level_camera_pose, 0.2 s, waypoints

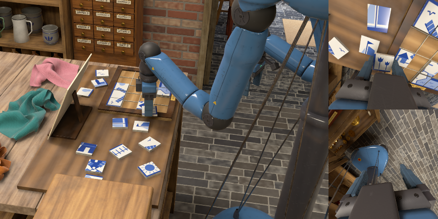R 394 922 1555, 0 100 0, 57 0 82, 94. L -12 917 1367, 1 100 0, -6 0 100, 54. Base. Camera 983, 3 56 83, 100 -5 0
R598730639500600500557500582094 L497729592501600500494500600054 B500500500

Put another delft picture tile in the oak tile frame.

L504730601500600500508500600044
